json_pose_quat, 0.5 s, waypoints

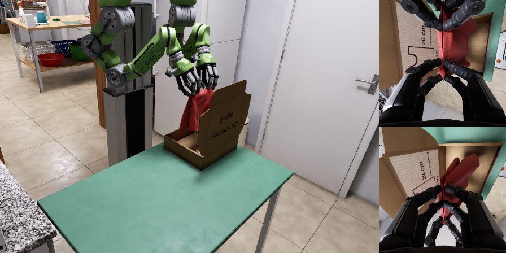R 416 -48 297, 49 22 -84, -86 0 -51, 3, tips 19 -7 147, 18 11 146, -18 6 148, -18 -4 147. L 414 56 295, 49 -23 -84, -86 1 -51, 0, tips 18 7 147, 18 -9 148, -18 -6 147, -18 10 146. Base. Camera 1151 -919 747, -57 67 -48, 73 68 7
{"right": {"position": [0.416, -0.048, 0.297], "rotation": [0.260, -0.697, 0.659, -0.109], "gripper": 0.003, "thumb": [0.019, -0.007, 0.147], "index": [0.018, 0.011, 0.146], "middle": [-0.018, 0.006, 0.148], "ring": [-0.018, -0.004, 0.147]}, "left": {"position": [0.414, 0.056, 0.295], "rotation": [0.108, -0.655, 0.701, -0.262], "gripper": 0.000, "thumb": [0.018, 0.007, 0.147], "index": [0.018, -0.009, 0.148], "middle": [-0.018, -0.006, 0.147], "ring": [-0.018, 0.010, 0.146]}, "base": [0.000, 0.000, 0.000]}

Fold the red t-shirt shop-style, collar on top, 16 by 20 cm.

{"right": {"position": [0.418, -0.054, 0.296], "rotation": [0.261, -0.697, 0.659, -0.107], "gripper": 0.000, "thumb": [0.018, 0.010, 0.138], "index": [0.018, -0.011, 0.135], "middle": [-0.018, -0.021, 0.133], "ring": [-0.018, 0.022, 0.132]}, "left": {"position": [0.416, 0.051, 0.295], "rotation": [0.108, -0.655, 0.701, -0.260], "thumb": [0.019, -0.011, 0.137], "index": [0.018, 0.019, 0.133], "middle": [-0.018, 0.019, 0.132], "ring": [-0.018, -0.013, 0.134]}, "base": [-0.002, 0.004, 0.000]}
